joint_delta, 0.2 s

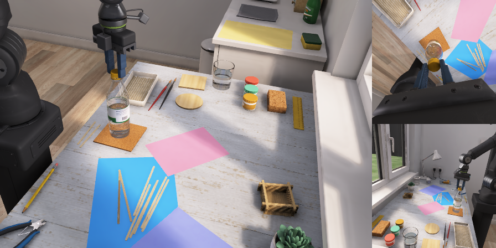R joints 66 0 123 0 56 135, 137 -266 222, 0 -1 -100, -36 -93 1, 30. Camera -655 -639 693, 79 16 -60, 25 -97 7

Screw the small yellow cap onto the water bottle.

R502520515502468658470
